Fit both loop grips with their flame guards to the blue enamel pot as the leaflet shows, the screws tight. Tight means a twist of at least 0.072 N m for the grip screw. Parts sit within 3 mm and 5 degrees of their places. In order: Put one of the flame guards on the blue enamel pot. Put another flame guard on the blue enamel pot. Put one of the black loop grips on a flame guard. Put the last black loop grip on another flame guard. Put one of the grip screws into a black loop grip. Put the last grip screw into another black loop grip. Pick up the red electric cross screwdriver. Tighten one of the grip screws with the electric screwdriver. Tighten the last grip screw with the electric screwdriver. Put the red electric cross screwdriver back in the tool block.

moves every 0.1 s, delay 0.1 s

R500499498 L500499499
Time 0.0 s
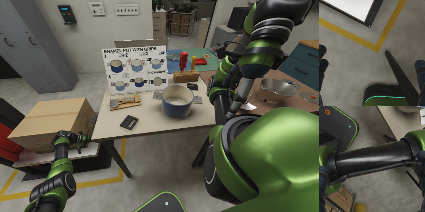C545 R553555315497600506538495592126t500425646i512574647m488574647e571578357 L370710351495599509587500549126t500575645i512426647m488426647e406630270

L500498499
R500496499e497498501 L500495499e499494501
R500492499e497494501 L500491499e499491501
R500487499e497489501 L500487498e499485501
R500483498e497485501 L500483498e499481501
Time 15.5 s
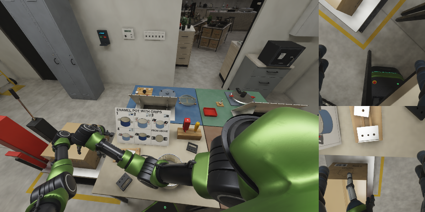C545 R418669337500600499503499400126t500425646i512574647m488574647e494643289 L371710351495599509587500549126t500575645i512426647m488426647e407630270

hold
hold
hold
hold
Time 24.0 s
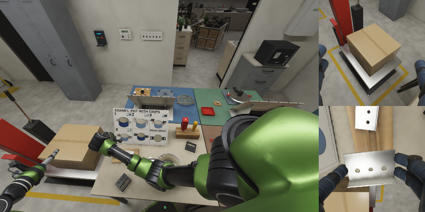C545 R424693341500600499503499400067t500456645i512540646m488540646e502649288 L357646302441553561572500570126t500575645i512426647m488426647e442660218

B500501462
B500500479
hold
hold
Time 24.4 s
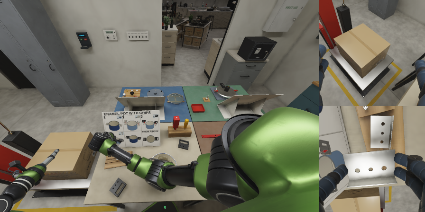C545 R423693340500600498503498400067t500456645i512540646m488540646e501649287 L356646301441553561572500570126t500575645i512426647m488426647e441660217

hold
hold
hold
hold
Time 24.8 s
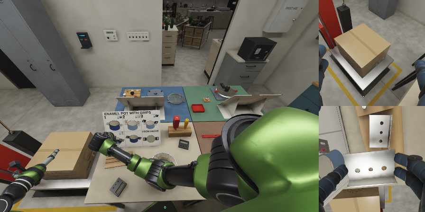C545 R424693340500600498503498400067t500456645i512540646m488540646e502649288 L357646302441553561572500570126t500575645i512426647m488426647e441660218

R502498500 L502497500
R501492499e499493500 L502492499e499493500
R501484499e499484500 L501484499e499484500
R501474499e499476501 L501474499e499476501
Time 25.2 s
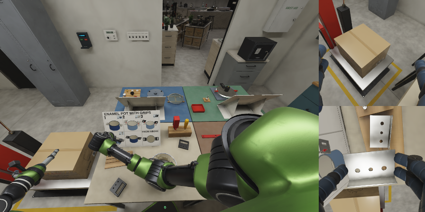C545 R424693340500600498503498400067t500456645i512540646m488540646e502649287 L357645301441553561572500570126t500575645i512426647m488426647e441661218

R502468499e499473501 L502468499e497473502
R502468500e499473501 L502468499e497473502
R502470500e499473501 L502470500e497474502
R501473500e499473501 L501473500e499474501
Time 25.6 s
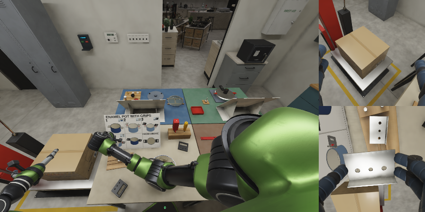C545 R424691340500600498503498400067t500456645i512540646m488540646e502650288 L357644301441553561572500570126t500575645i512426647m488426647e440661218

R501475499e499473501 L501474500e500474500
R501480499e500474500 L501480499e503474498
L502488499e503483499
R502495500
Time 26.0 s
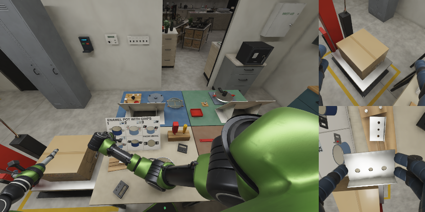C545 R424692340500600498503498400067t500456645i512540646m488540646e502650287 L356645301441553561572500570126t500575645i512426647m488426647e441661218

hold
hold
hold
hold
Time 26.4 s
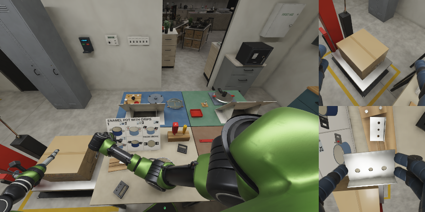C545 R424693340500600498503498400067t500456645i512540646m488540646e502649288 L357646301441553561572500570126t500575645i512426647m488426647e441660218

R510499496
R520500493500501500500
R534502488500503500500
R544503485500504500500
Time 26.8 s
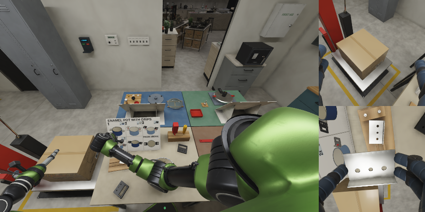C545 R427693339500600498502498400067t500456645i512540646m488540646e504650287 L357646301441553561572500570126t500575645i512426647m488426647e442660218

R553504482500504500500
R558505481500505500500
R560505480500505500500
R561505480500505500500
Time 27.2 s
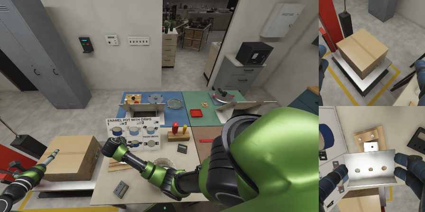C545 R445695333500600499497499400067t500456645i512540646m488540646e518656280 L357646301441553561572500570126t500575645i512426647m488426647e441660218

R561505479500505500500
R561505479500505499500
R561505479500505499500
R561505479500505499500
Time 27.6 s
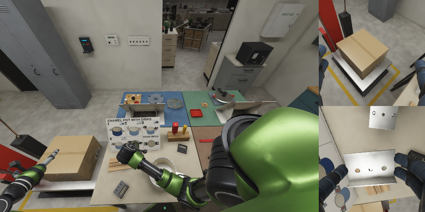C545 R465697326499600499491499400067t500456645i512540646m488540646e537660272 L356646301441553561572500570126t500575645i512426647m488426647e441660218

R561505479500505500500
R561505480500505500500
R560505480500505500500
R560506479500505499500
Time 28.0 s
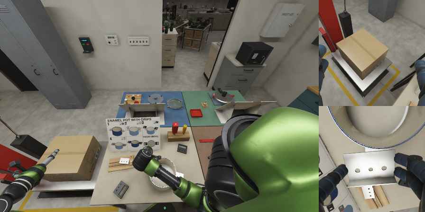C545 R486699319499600499485499401067t500456645i512540646m488540646e556660262 L356646302441553561572500570126t500575645i512426647m488426647e441660218

R560506479500505499500
R561505479500505499500
R561505479500505500500
R560505479500505500500
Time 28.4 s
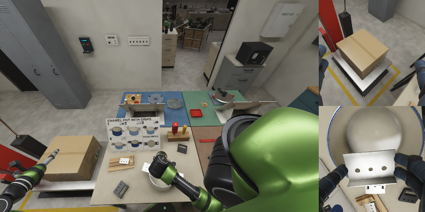C545 R507701312500600499479499402067t500456645i512540646m488540646e573654250 L356646302441553561572500570126t500575645i512426647m488426647e440660218

R556505480500504500500
R551504482500504500500
R541503485
R530502489500502499500
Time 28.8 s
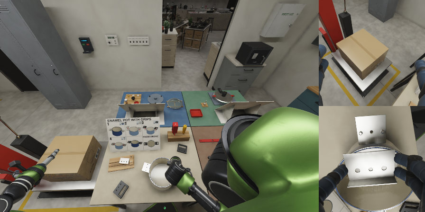C545 R525702305499600499474498404067t500456645i512540646m488540646e584643233 L356645302441553561572500570126t500575645i512426647m488426647e440660218

R517501493
hold
R502500500501501500500
hold
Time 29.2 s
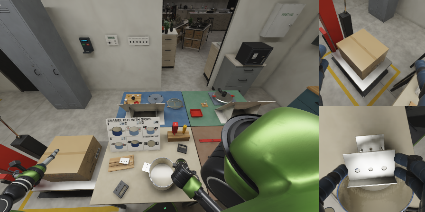C545 R531703303500600499473499404067t500456645i512540646m488540646e585638224 L356645302441553561572500570126t500575645i512426647m488426647e440660219

hold
hold
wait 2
R500500499
hold
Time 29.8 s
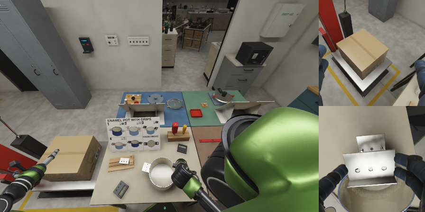C545 R531703303500600499472499404067t500456645i512540646m488540646e585638224 L356645302441553561572500570126t500575645i512426647m488426647e440660219

hold
R500500500
hold
hold
R504506497499499501500
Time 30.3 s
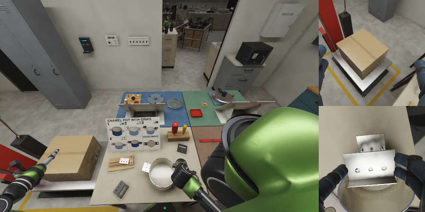C545 R531703303500600499472499404067t500456645i512540646m488540646e585638224 L356645302441553561572500570126t500575645i512426647m488426647e440660218

R508512495
R510519495499499502500
R508522495
R505520497
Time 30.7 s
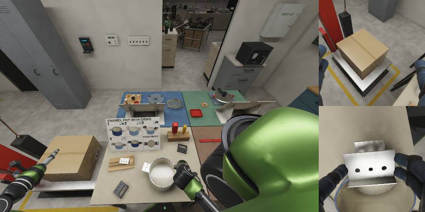C545 R533708302498600498473498404067t500456645i512540646m488540646e583637220 L356645302441553561572500570126t500575645i512426647m488426647e440660218

R503515498
R501508500
hold
hold
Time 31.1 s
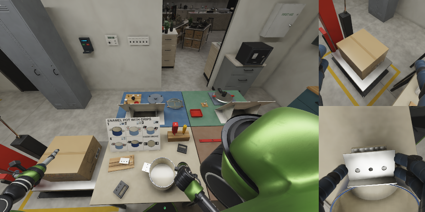C545 R534713301498600498473498404067t500456645i512540646m488540646e581636218 L356645302441553561572500570126t500575645i512426647m488426647e440660219

hold
hold
R501500499
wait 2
R501499500
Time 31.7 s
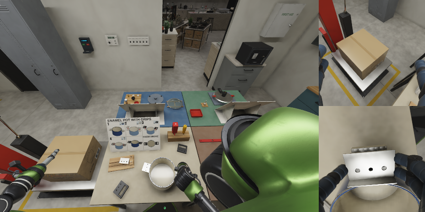C545 R534713301498600498473498404067t500456645i512540646m488540646e581636218 L356645302441553561572500570126t500575645i512426647m488426647e440660219

hold
hold
hold
R500502500
R501505500
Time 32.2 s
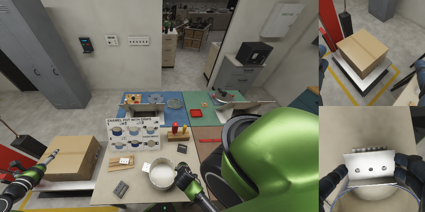C545 R534713301498600498473498404067t500456645i512540646m488540646e580636218 L356645302441553561572500570126t500575645i512426647m488426647e440660219

R501506500
R501506499
hold
R500502499
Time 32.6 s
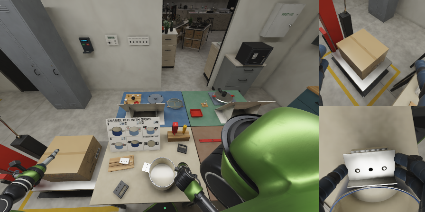C545 R535715301498600498473498404067t500456645i512540646m488540646e580637218 L356645302441553561572500570126t500575645i512426647m488426647e440660218

hold
hold
R500502500
R500504500
R500506500
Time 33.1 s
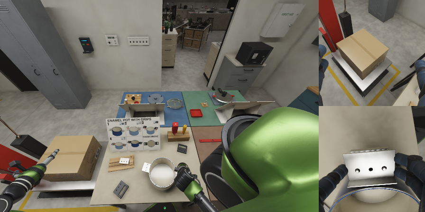C545 R534715301498600498473498404067t500456645i512540646m488540646e580637218 L356645302441553561572500570126t500575645i512426647m488426647e440660218

R501506500
hold
hold
hold
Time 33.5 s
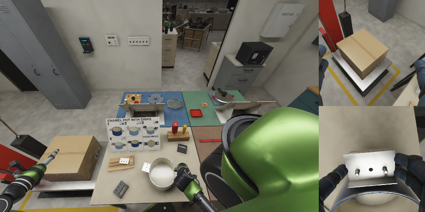C545 R535717302498600498473498404067t500456645i512540646m488540646e580637218 L356645302441553561572500570126t500575645i512426647m488426647e440660218

Rt500509500i500494500m500494500
Rt500503500i500498500m500498500
Rt500497500i500501500m500501500
Rt500493500i500503500m500503500
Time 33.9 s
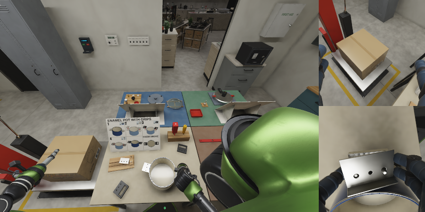C545 R535717301498600498473498404062t500460645i512539646m488539646e580637218 L356645302441553561572500570126t500575645i512426647m488426647e440660219

Rt500493500i500504500m500504500
Rt500494500i500505500m500505500
Rt500491500i500510500m500510500
R500500499t500495500
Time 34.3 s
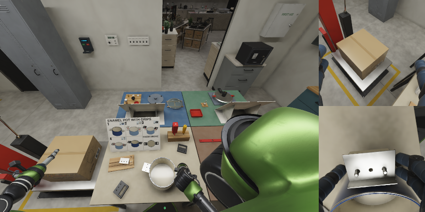C545 R535717302498600498473498404074t500452645i512543646m488543646e579637218 L356645302441553561572500570126t500575645i512426647m488426647e440660218

hold
hold
R501499500
R501493500
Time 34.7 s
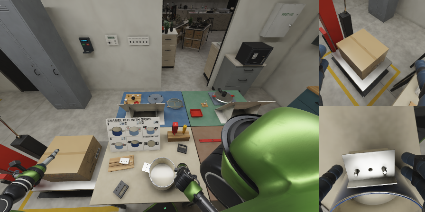C545 R534717301498600498473498404087t500447645i512551646m488551646e580637219 L356645302441553561572500570126t500575645i512426647m488426647e440660219

R500486500
R500477499
R500472499
R501472500
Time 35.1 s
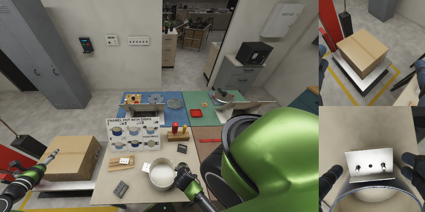C545 R535713301498600498473498404087t500447645i512551646m488552646e580636218 L356645302441553561572500570126t500575645i512426647m488426647e440660218

R501478500
R501486500
hold
hold
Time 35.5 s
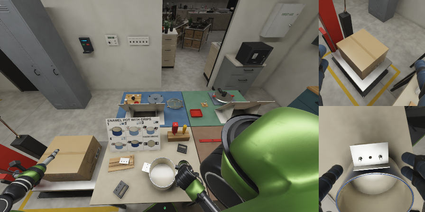C545 R535705302498600498473498404087t500447645i512551646m488552646e581635216 L356645302441553561572500570126t500575645i512426647m488426647e440660219

hold
R493499503500503504500t500505500i500495500m500495500
R484497506501507508500t500512500i500487500m500487500
R472495512502512514500t500513500i500487500m500487500
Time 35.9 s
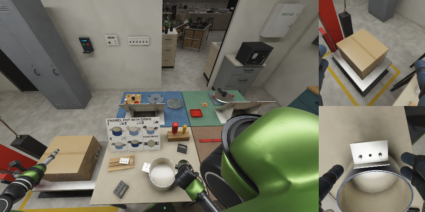C545 R533704302496600498472497404082t500450645i512549646m488549646e580635216 L356645302441553561572500570126t500575645i512426647m488426647e440660219

R463493516502516518500t500512500i500488500m500487500
R455492520502519522500t500512500i500488500m500488500
R451491521502522523500t500512500i500488500m500488500
R449492522502523524500t500512500i500488500m500488500
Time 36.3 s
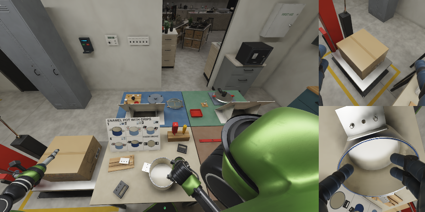C545 R520702308474597504455492411050t500466645i512533646m488533646e580639222 L356645302441553561572500570126t500575645i512426647m488426647e440660219

R448493523501524523500t500512500i500488500m500488500
R448495522500525523500t500512500i500488500m500488500
R448496522499526522500t500503500i500498500m500498500
R449498520498527521500t500502500i500498500m500498500
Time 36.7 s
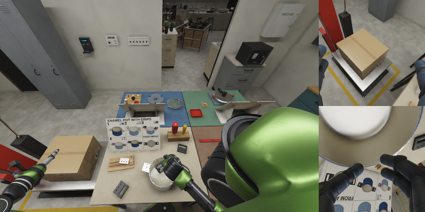C545 R501700316452586516435477427021t500480646i512519646m488519647e579646233 L356645302441553561572500570126t500575645i512426647m488426647e440660218

R450500520497528519500t500503499i500498499m500498499
R451502518496528518500t500507498i500494499m500494499
R452504516495529517500t500501500i500499500m500499500
R453505514494529516500t500503499i500498499m500498499
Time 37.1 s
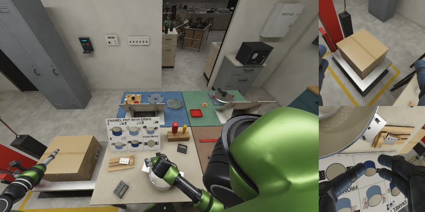C545 R483700324441574532422459453015t500484644i512516646m488516646e574653246 L356646302441553561572500570126t500575645i512426647m488426647e440660218

R454506512493529515500t500499501i500500501m500500501
R455507510492530513500t500502500i500499500m500499500
R457508507490530512500t500505498i500496499m500496499
R459509505488530510500t500499500i500500501m500500501
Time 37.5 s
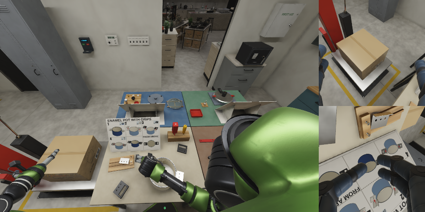C545 R467702329443567547420442486014t500485645i512516646m488516646e563658258 L356646302441553561572500570126t500575645i512426647m488426647e440660218

R461510503486529509500t500497501i500501501m500501501
R463510502484528507500
R464510501483528506500
R467510500481527505500
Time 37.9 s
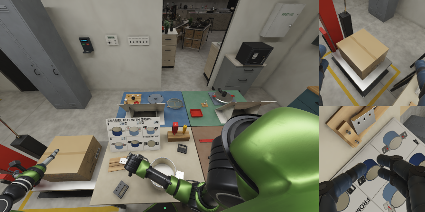C545 R454706330454570554428435523015t500483645i512516647m488516647e547660267 L356646302441553561572500570126t500575645i512426647m488426647e441660218

R469510499479526504500
R471510499478525503500
R473510500477525502500
R476510501477525500500
